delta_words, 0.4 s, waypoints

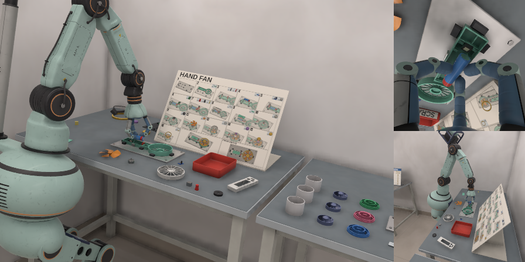R -195 606 1732, 13 99 -4, 49 -3 87, 19, tips 0 -20 133, 13 9 132, -13 9 132. Base. Camera 646, 3 30 95, 100 -9 0

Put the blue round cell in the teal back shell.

R right 5 down 2 near 2 tipnear 1 ccw 1 tipright 15 close 3t500503499i500498499m500498499 B500500500
